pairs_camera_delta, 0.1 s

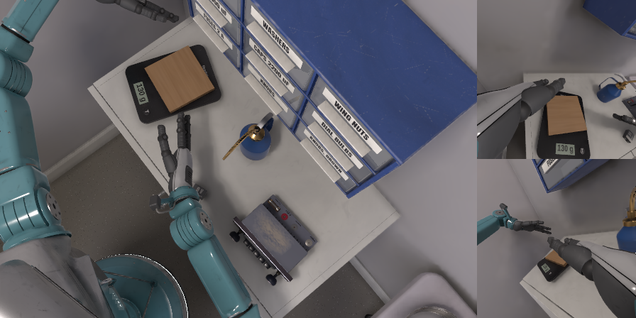R -196 -20 1007, -78 -36 51, 53 -81 25, 48, tips 69 88 86, 34 145 94, 6 156 99. L -228 -279 1033, 22 91 36, -72 40 -57, 48, tips 68 -88 86, 34 -145 95, 6 -157 97. Camera 1084, 0 -25 -97

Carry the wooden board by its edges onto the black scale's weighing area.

done
